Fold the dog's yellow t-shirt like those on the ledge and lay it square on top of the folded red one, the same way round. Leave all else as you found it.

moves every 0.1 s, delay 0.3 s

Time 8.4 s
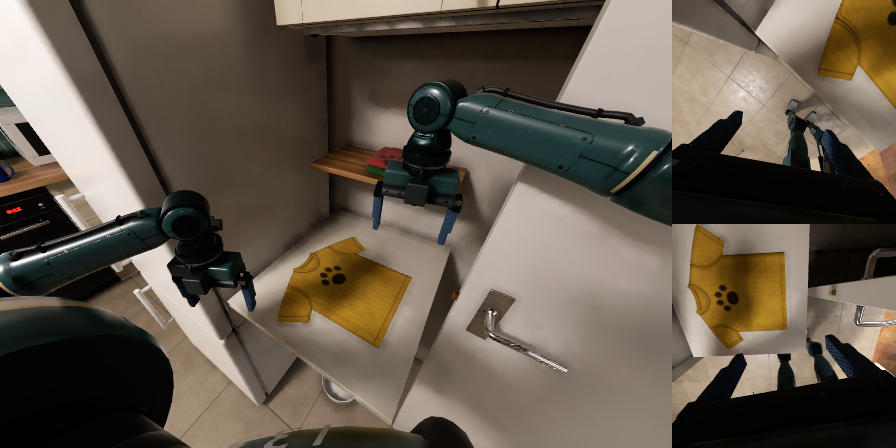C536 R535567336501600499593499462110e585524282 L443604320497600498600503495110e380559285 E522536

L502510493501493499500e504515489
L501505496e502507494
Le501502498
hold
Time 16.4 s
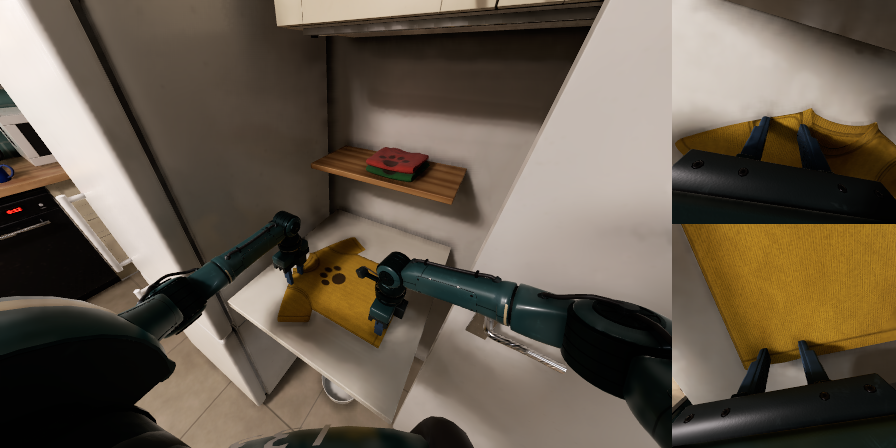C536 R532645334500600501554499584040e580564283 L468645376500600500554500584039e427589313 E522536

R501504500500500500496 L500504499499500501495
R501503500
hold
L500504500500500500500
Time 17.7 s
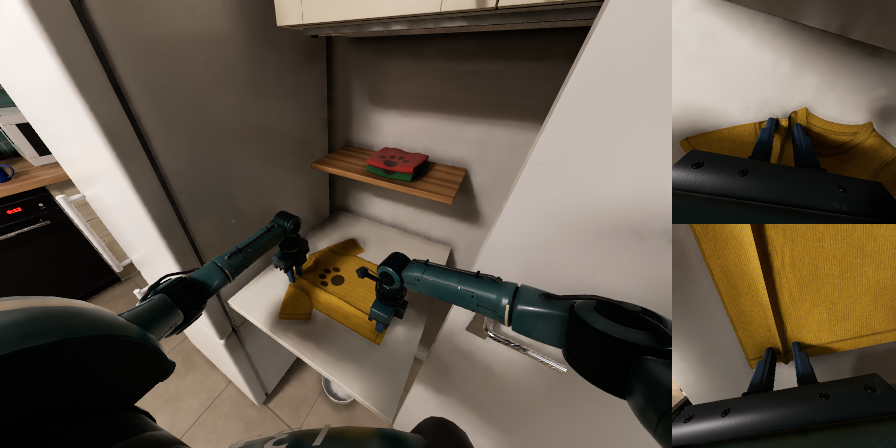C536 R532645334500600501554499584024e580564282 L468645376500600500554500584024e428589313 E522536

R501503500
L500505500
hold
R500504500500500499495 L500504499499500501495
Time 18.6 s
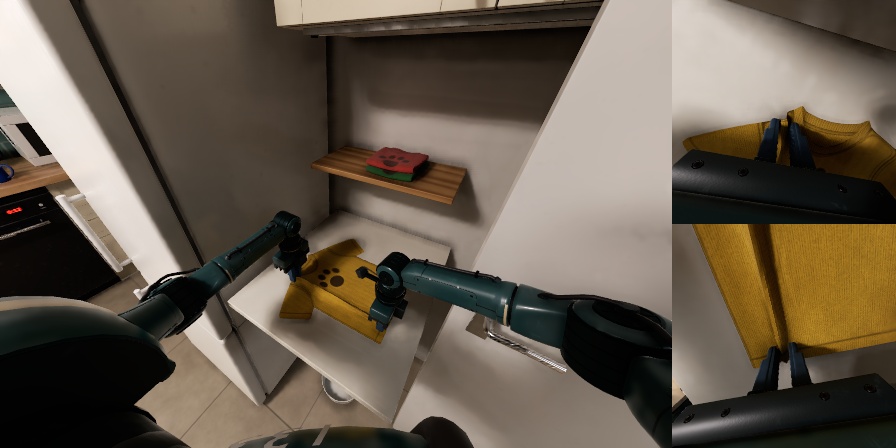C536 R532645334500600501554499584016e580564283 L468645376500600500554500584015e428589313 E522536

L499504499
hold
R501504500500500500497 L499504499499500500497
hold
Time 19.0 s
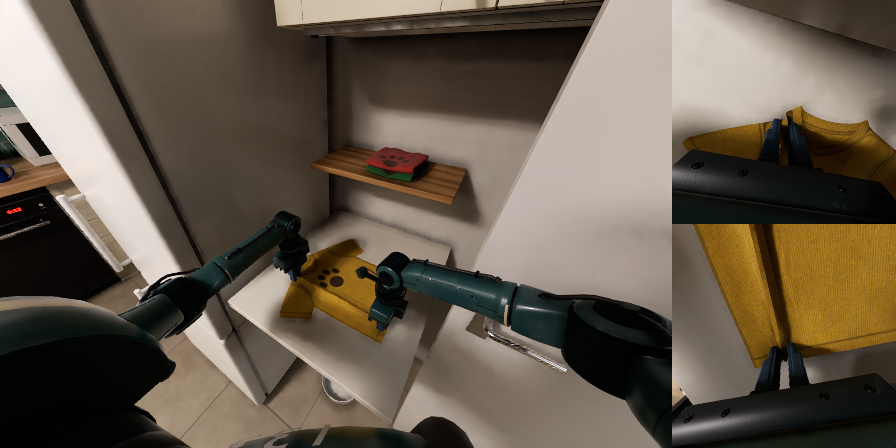C536 R532645334500600501554499584012e580564283 L468645376500600501554499584012e428589313 E522536

R501503500
L500505500
R501504500499500500497 L500505500499500501497
hold
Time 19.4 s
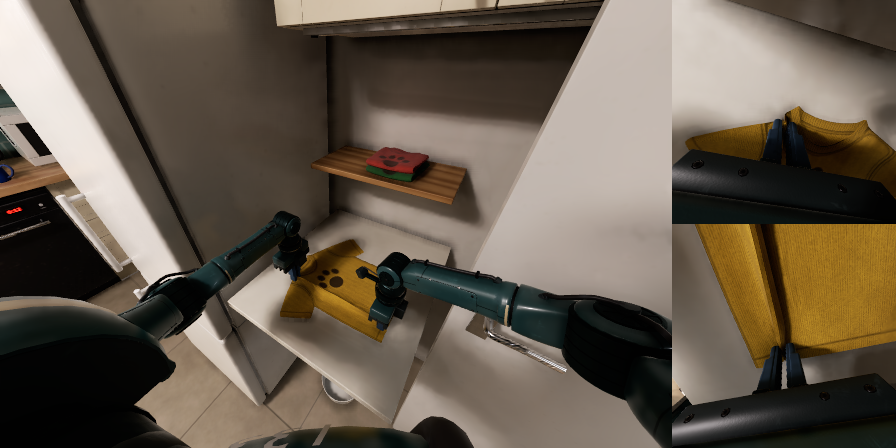C536 R532645334500600501554499584008e580564282 L468645376500600500554499584007e427589312 E522536

R500503500 L499504499500500500503
L499504499500500500500
hold
R501504500500500500490
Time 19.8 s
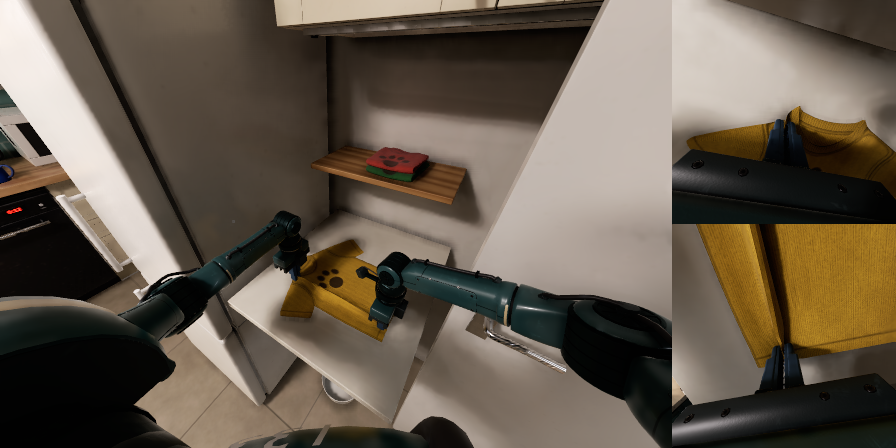C536 R532645334500600500554500584005e580564283 L468645376500600500554500584004e428589313 E522536

L499505499
R501503500
hold
hold
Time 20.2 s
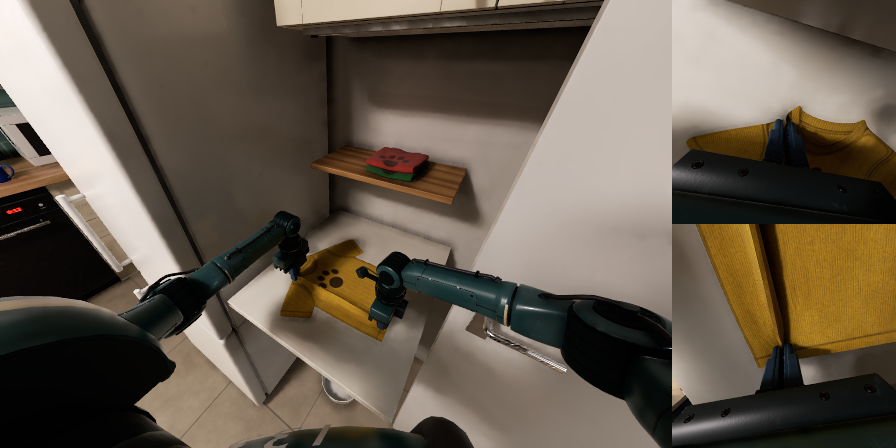C536 R532645334500600501554500584004e580564282 L468645376500600501554499584005e427589312 E522536

hold
R500504500
L499504499
hold
R501503500 L499505500
hold
hold
hold
R500504500 L499504499
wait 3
R501503500
L499505500
hold
hold
R500504500
L499504499
hold
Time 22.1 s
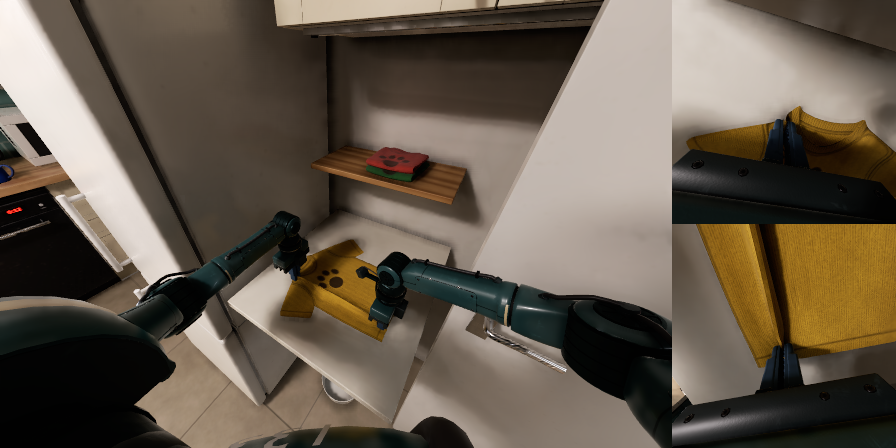C536 R532645334500600501554500584004e580564283 L468645376500600500554499584005e427589313 E522536

hold
R501503500
L499505500
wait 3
R500504500
L499504499
hold
hold
R501503500
L499505500
hold
hold
R500504500
L499504499
hold
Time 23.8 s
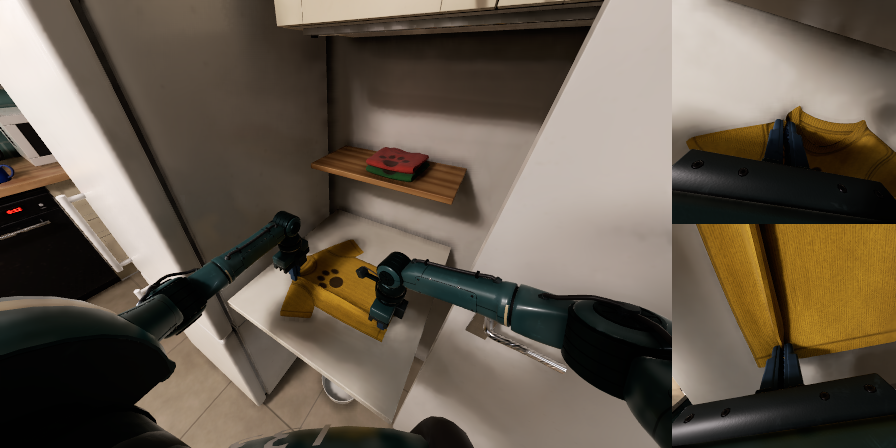C536 R532645334500600501554500584004e580564282 L468645376500600500554499584005e427589313 E522536

hold
R501503500
L499505500
hold
hold
hold
R500504500 L499504499
hold
hold
hold
R501503500 L499505500
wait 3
R501501500 L499503499
R501499500 L499500499499500501500
R501496500 L500497500
R501493500499500500500 L500494500
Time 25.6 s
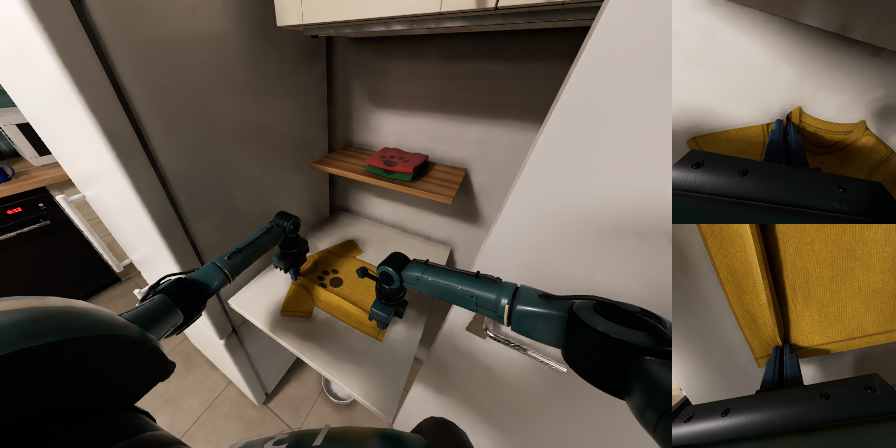C536 R532645334500600501554500584004e580564282 L468645376500600500554499584005e427589312 E522536

R500491501 L500492500
R500490501 L500490501
R500489501 L501489502
R501487501 L501487501
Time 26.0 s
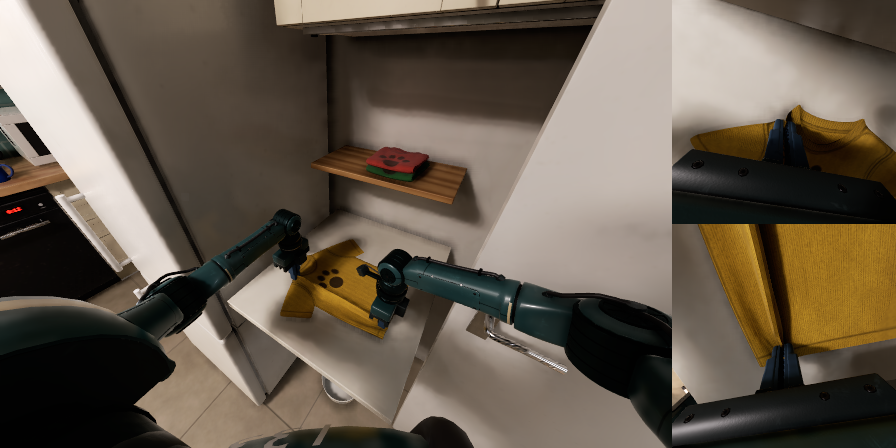C536 R532643334500600500554500584004e581563282 L468643375500600499554501584005e427589312 E522536

R502486502 L501486501
R502485502500500499500 L501485501
R502484502501500499500 L502484502501501499500
R503483502 L503483502
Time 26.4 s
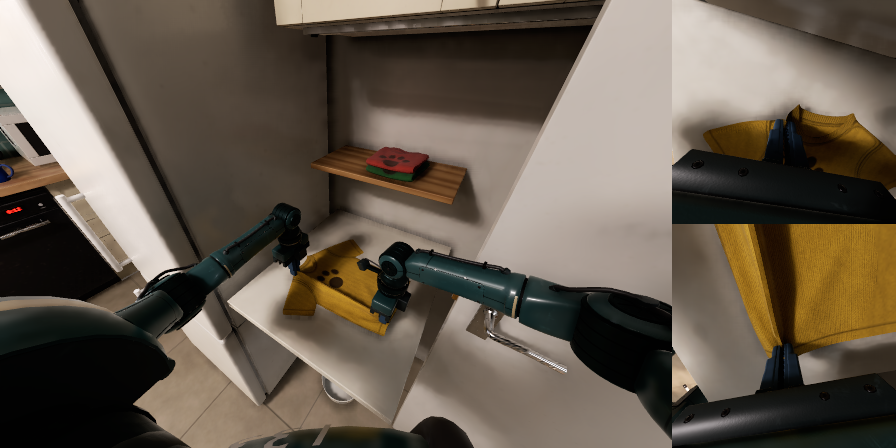C536 R532638335500600500554500584004e582561282 L468638376500600500554501584005e427588313 E522536

R504482502501500499500 L504482502501500499500
R504481503502500499500 L505482503502500499500
R505481503502500499500 L505481503502500499500
R505481502502500498500e507485499 L504480503502500499500
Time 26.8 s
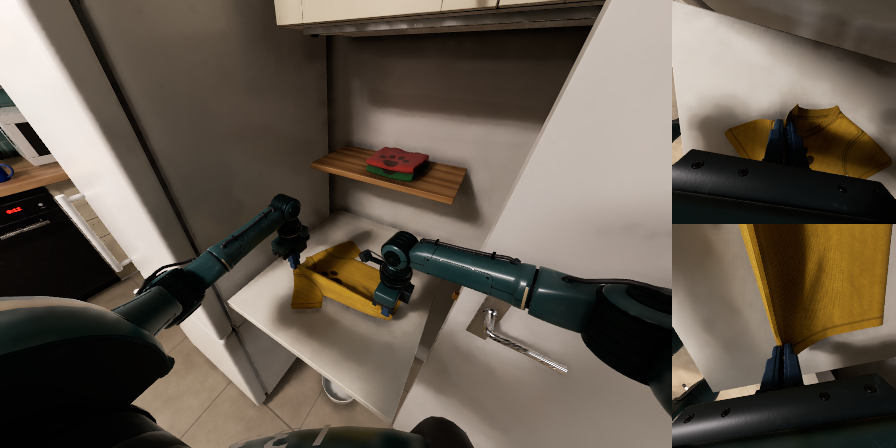C536 R534631335501600501554499584004e584558283 L469631377500600501554499584005e427586314 E522536

R505480503502500498500 L505479503502500498500
R505479503502500498500 L505480503502500498500
R505479503502500499500 L506479504503500498500
R506480503503500498500 L506480503503500499500
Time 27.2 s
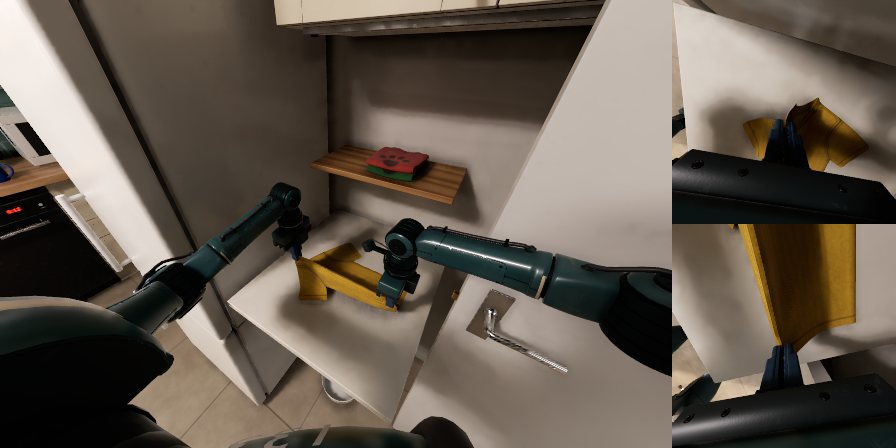C536 R536622337503600504554495584004e586553283 L471623378502600504554496584005e427584316 E522536

R506481503503500498500 L506481503503500499500
R505481503503500498500 L506482503503500498500
R505483503 L505483503502500498500
R504485503502500499500 L504485502502500499500
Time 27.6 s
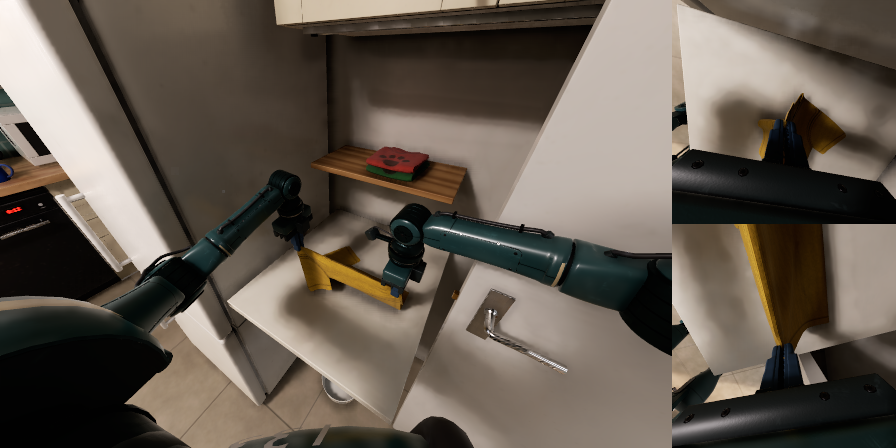C536 R538614338506600508554490584004e588547282 L473614379504600508554491584005e427582318 E522536

R502491502 L503490502
R501497500
hold
hold
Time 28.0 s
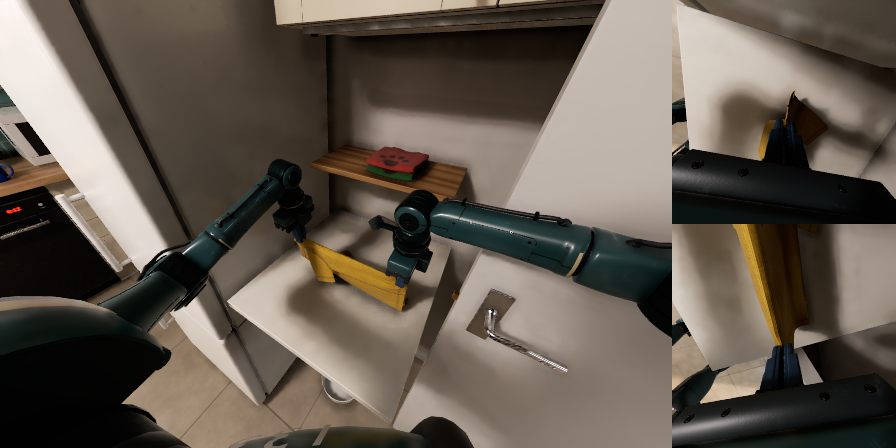C536 R540607339507599511554487583004e590543282 L475607380507599511554487583005e428580319 E522536

hold
R500500500
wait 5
R500503500502500499500 L500502500502500498500
R500505501504500498500 L500505501503500497500
R501507501504500497500 L500507501504500497500
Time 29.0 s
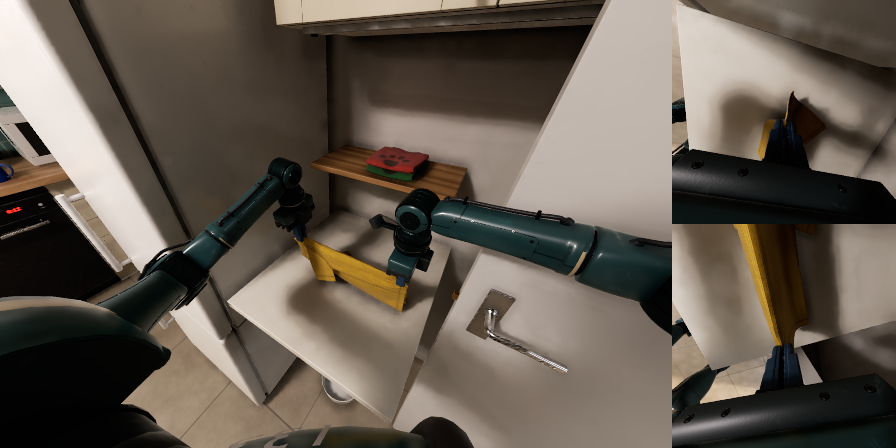C536 R540607339507599511554487583004e590543282 L476607380507599511554487583005e429580319 E522536

R501507501504500497500 L501507501504500497500e491503494
R501508500505499497500 L500507500504500497500
R500508500505499497500 L500507500505500497500
R500508500505500497500e500498500 L500508500505500497500
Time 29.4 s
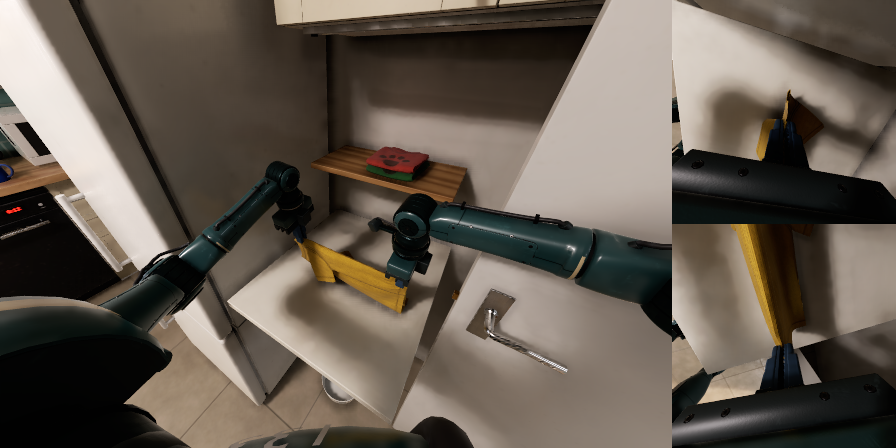C536 R540608339509598515553482583004e590543282 L476609381510598515553482583005e427581318 E522536

R500507500505500496500 L500507500505500497500
R500506500505500496500 L499506500505500496500
R499506499506500496500 L499506499506500496500
R497506496506500496500 L497507496507499496500
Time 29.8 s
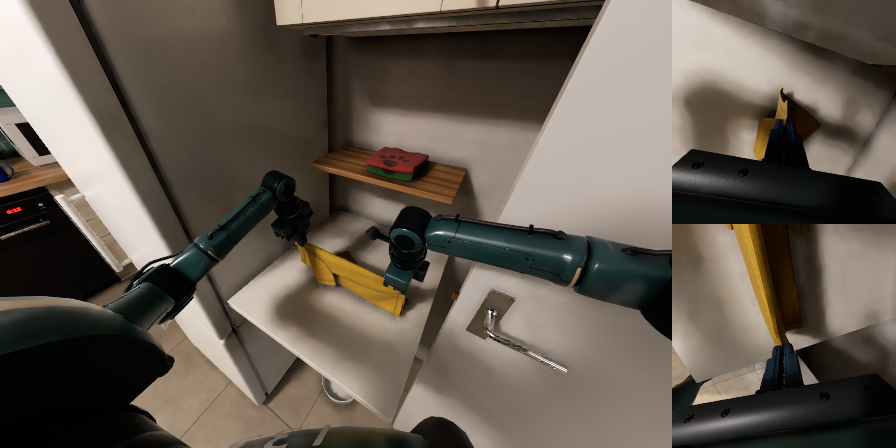C536 R540612339513597522552474582004e590544282 L476612381514597521552475581005e423584315 E522536

R495506493507500496500 L495506493507499496500
R494505490507500496500 L493505490507500496500
R493505488506500496500 L493505489506501496500
R492505487505500496500 L493505488505500496500
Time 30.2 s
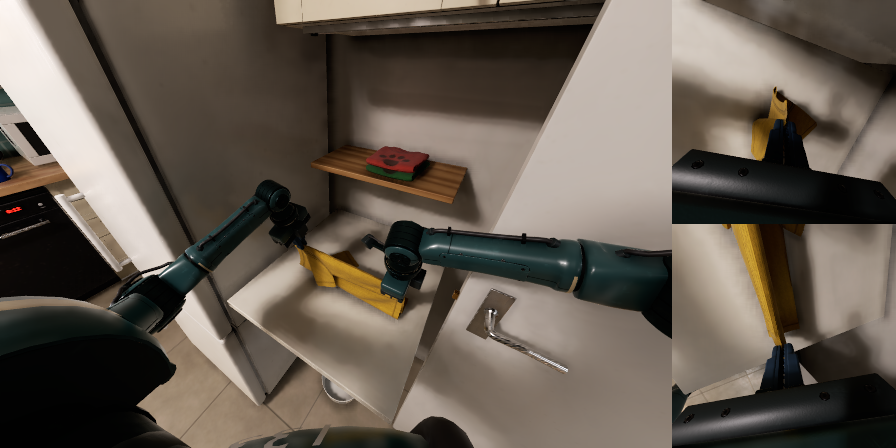C536 R540614339519594530550465579004e589543282 L475614380519594530550465579005e418587310 E522536

R492507487504500497500 L492506488504500497500
R493508488503500498500 L493508488503500498500
R493510489502500498500 L493509489502500499500
R493511489502500498500 L493510489502500499500
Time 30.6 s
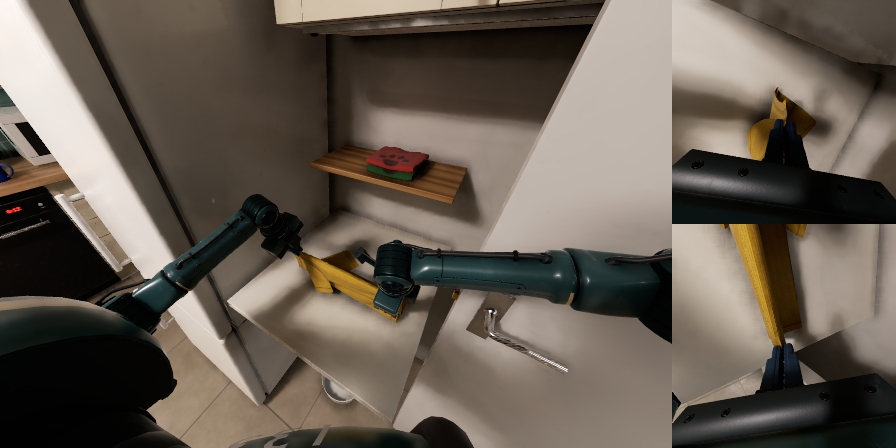C536 R537616334524589538548455576004e588544283 L472617376525589538548455575005e410589302 E522536

R493511490 L493511490
R494511489501500499500 L493512490501500499500
R494512489 L493512489
R493512489 L493512489
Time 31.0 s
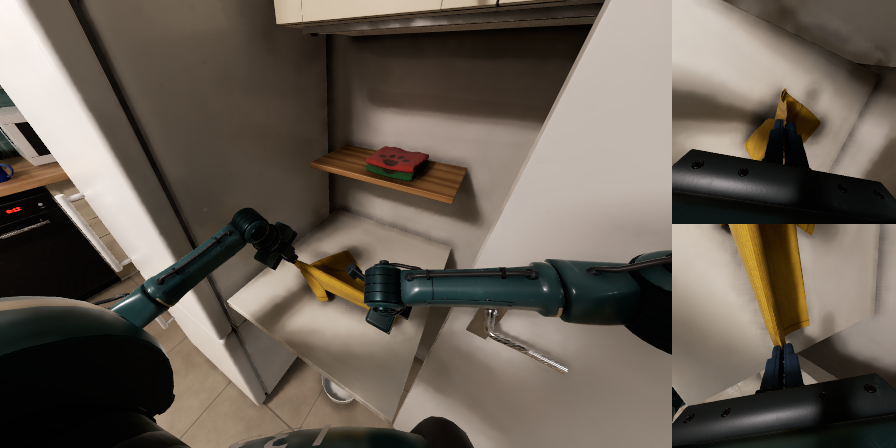C536 R534620329527587541546451574004e586547283 L469620371527587541547451574005e404590295 E522536

R493511489 L493511490
R493511489 L493511489e490496489
R493511490 L494511489
R493511490 L493511489
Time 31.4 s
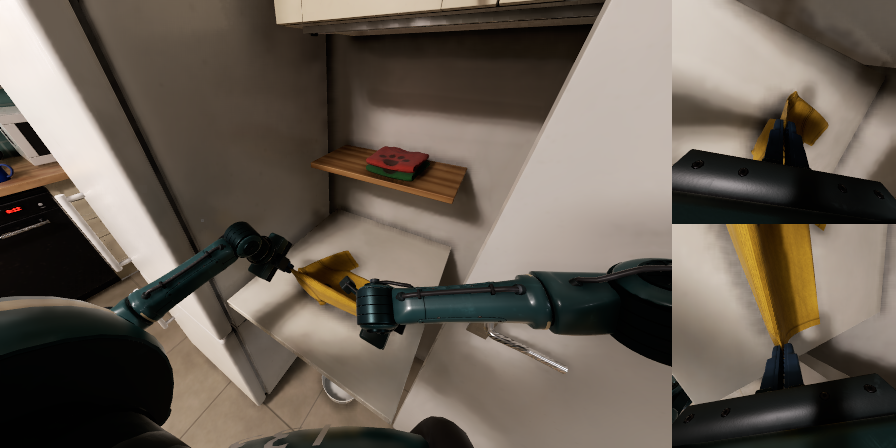C536 R531625325527586542546450573004e584550284 L467625366528587542546450573005e400590290 E522536

R493511489e495505501 L493510490
R494509489e495504501 L493509490
R494508489e494505501 L493509489
R493508489 L493509489
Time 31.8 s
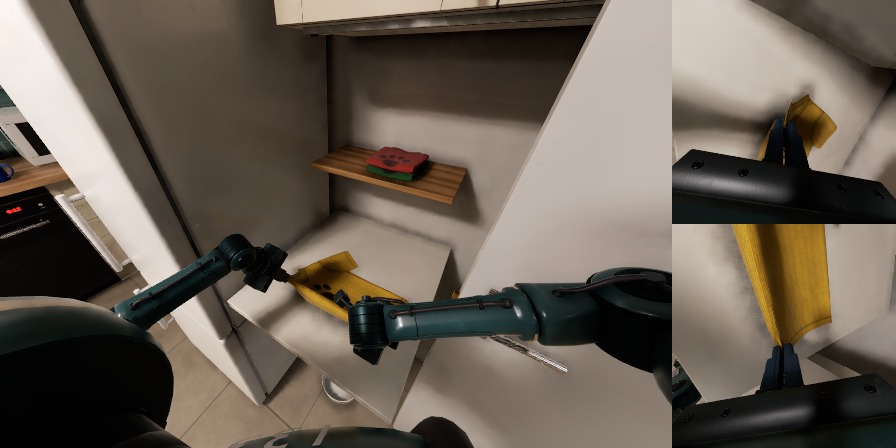C536 R528630321527587542546450573004e581554284 L464630362528587542546450573005e397589285 E522536

R493508490 L493507490
R494507490 L494507490
R494507490 L494507490
R494507490 L494507491
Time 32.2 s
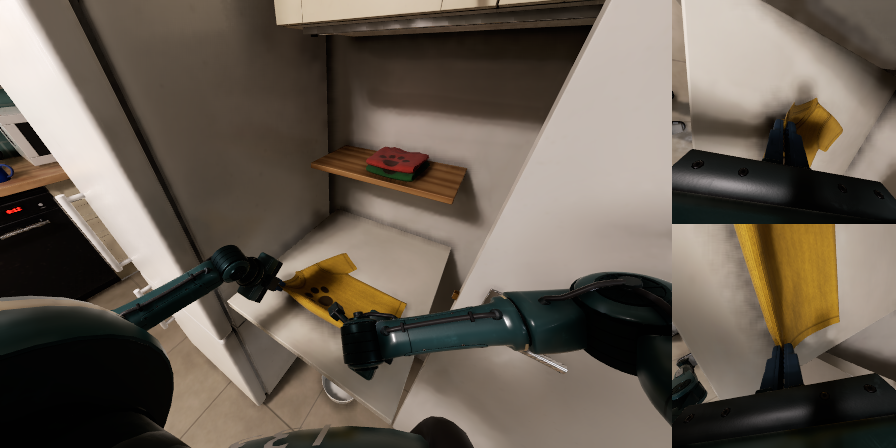C536 R525634316527587542546450573004e579556285 L461634357528587542546450573005e393588280 E522536

R494507491 L494507491
R495506492 L495507492
R495506492 L495506492
R496506493 L495506493
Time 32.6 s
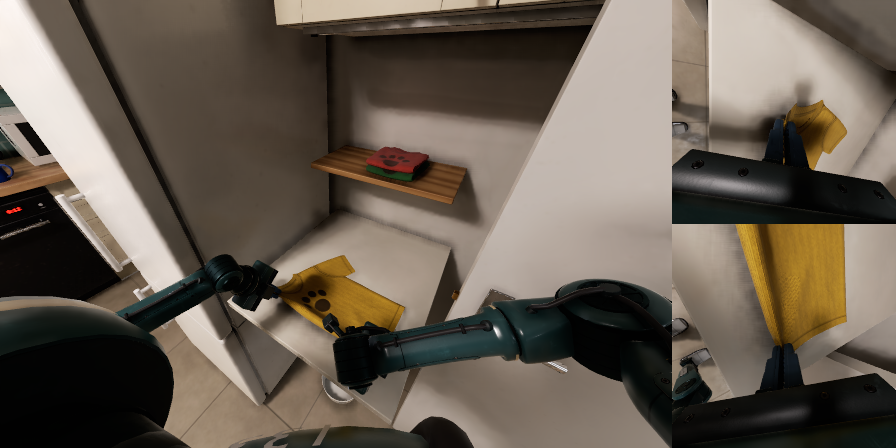C536 R523637312527587542546450573004e577559285 L458637353528587542546450573005e391587276 E522536

R496506493 L496506493
R496506494 L496506493
R496505494 L496505494
R496505494 L496505495
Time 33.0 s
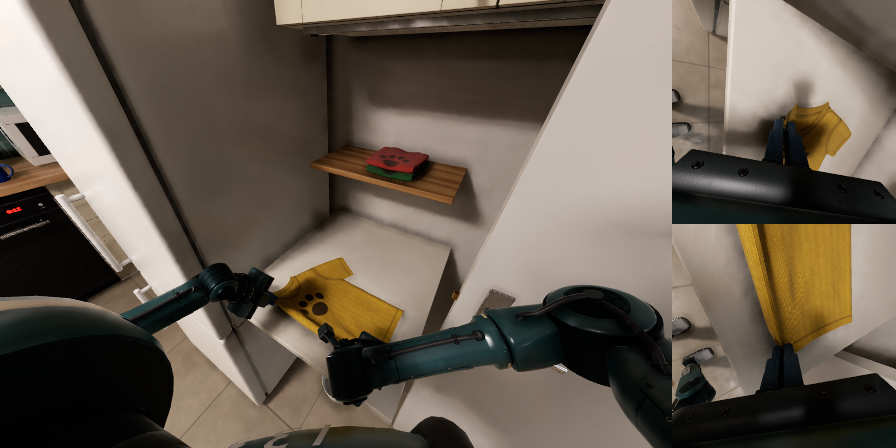C536 R520639309527586542546450573004e575561285 L456639350528587542546450573005e389586273 E522536

R497504495 L497504495
R498503497 L498503496
hold
hold
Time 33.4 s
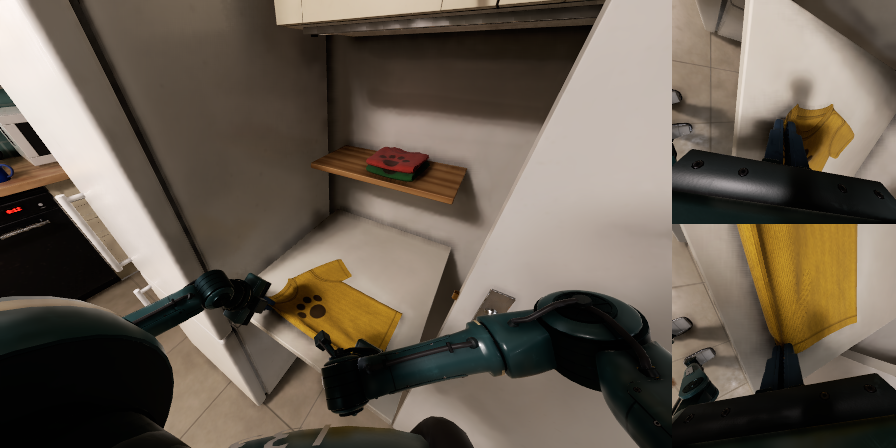C536 R519641306527587542546450573004e573564284 L454642347528587542546450573005e388586270 E522536

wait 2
R500502499 L499502499e499498501
R499503498500500500517 L499503498500500500516e498498499
R499503498 L499503498e499499499
Le500500499
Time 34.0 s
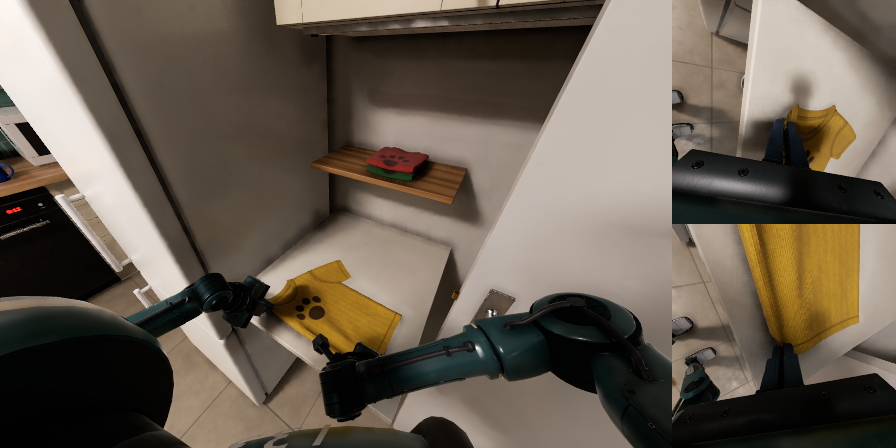C536 R518642305527587542546450573004e572564284 L454642346528587542546450573005e387585269 E522536

L499502499500500501500
R498502497499500500504 L498502498500500501503
R497497495 L497497496
R495492492499500501505 L496492494499500500505
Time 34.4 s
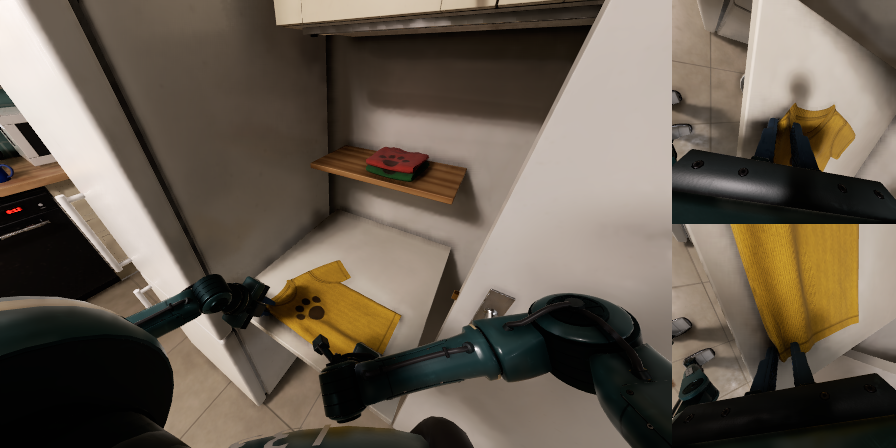C536 R518642305527586543546449573020e572565284 L454643346528586542546449573020e387585269 E522536

R495485493 L496485494
R497483495500500500503e500490503 L497482494499500500503
R497484496e500490503 L497483495
R497486496e498491503 L497486496
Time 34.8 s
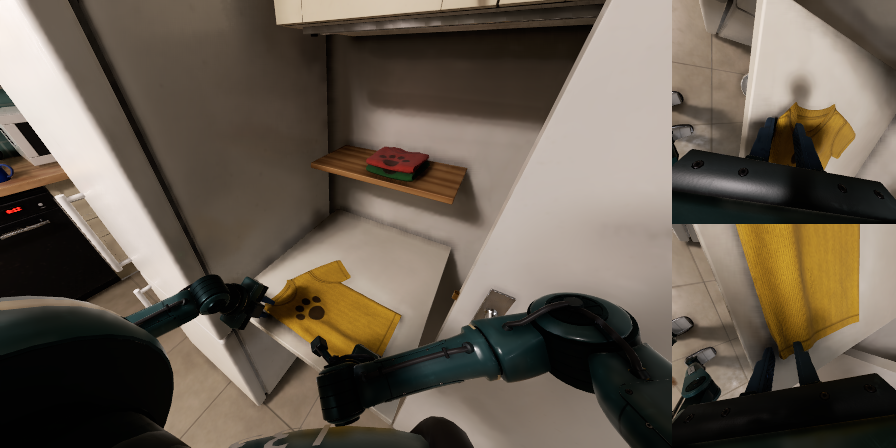C536 R517641304527586543546450573027e572564284 L453641345527586542547449573027e386583268 E522536

R498492497e500497501 L498492498
Re501500500
hold
R501500500
